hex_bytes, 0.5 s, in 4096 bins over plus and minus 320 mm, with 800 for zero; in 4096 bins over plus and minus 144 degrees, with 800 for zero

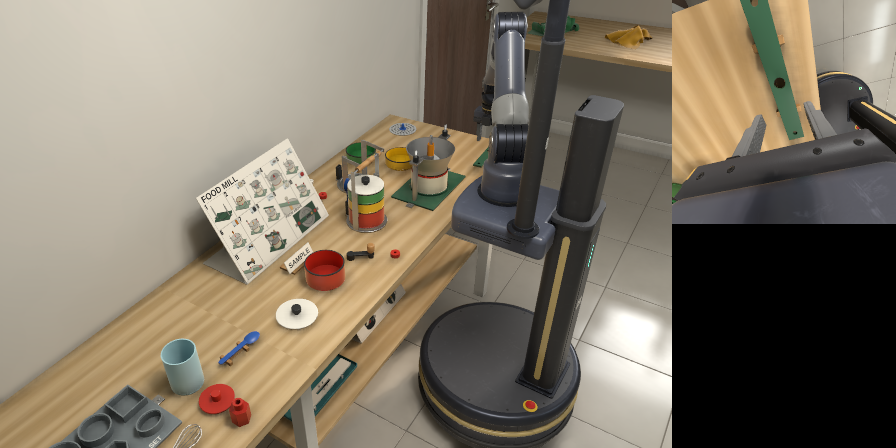R 520 1095 2022, 0 100 0, 84 0 -54, 58. Base. Camera 1182, -3 59 81, 100 5 0

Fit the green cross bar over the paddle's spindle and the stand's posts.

7EB80A94D8008008077A1800800800
